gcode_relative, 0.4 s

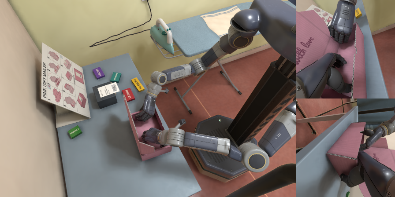R 639 -168 32, 72 -12 -69, 12 99 -6, 12, tips 15 31 123, 21 58 124, 3 58 125, -12 57 121, -27 56 109. L 617 -9 18, 3 3 -100, -48 88 1, 69, tips 15 -4 124, 21 -88 125, 4 -89 125, -12 -90 122, -27 -89 109. Base. Camera 773 357 954, -20 -55 -81, -92 38 -3

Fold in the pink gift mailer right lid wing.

T1 G91 G1 X-7.5 Y1.0 Z22.1 A4.9 B10.7 C-0.4 S43.6
T1 M100 (thumb) -0.2 -11.7 2.0
T1 M100 (index) 0.0 16.0 0.9
T1 M100 (middle) 1.0 16.7 1.3
T1 M100 (ring) 0.0 16.3 0.9
T1 M100 (little) -0.3 18.8 1.5
T2 G91 G1 X-0.2 Y0.2 Z-4.7 A0.0 B0.0 C0.0 S69.8
T2 M100 (index) -0.2 -1.0 0.7
